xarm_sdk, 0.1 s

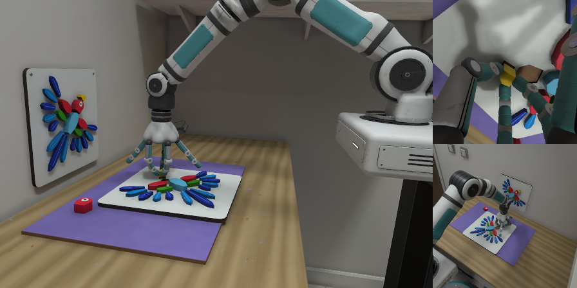R 657 -71 45, 0 0 -100, -12 99 0, 19, tips 0 -18 147, 109 -36 133, 11 14 146, -10 14 147, -110 -36 132. Base. Camera 335 817 350, 17 -96 -23, -98 -18 5
arm.set_servo_cartesian([656.5, -70.6, 45.5, 179.8, -0.1, -173.2])
arm.set_gripper_position(103)
arm.move_thumb(0.0, -17.5, 146.6)
arm.move_index(108.8, -35.6, 132.9)
arm.move_middle(11.0, 14.3, 146.3)
arm.move_ring(-10.1, 14.0, 147.0)
arm.move_little(-109.9, -35.5, 132.0)
base.move(0.0, 0.0, 0.0)

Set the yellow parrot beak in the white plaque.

arm.set_servo_cartesian([657.8, -68.7, 43.1, 179.8, -0.2, -172.8])
arm.set_gripper_position(85)
arm.move_thumb(0.0, -16.5, 145.9)
arm.move_index(110.2, -35.9, 132.5)
arm.move_middle(9.7, 12.5, 145.1)
arm.move_ring(-9.2, 13.3, 146.6)
arm.move_little(-110.4, -35.8, 131.4)
base.move(-0.1, 0.2, 0.0)
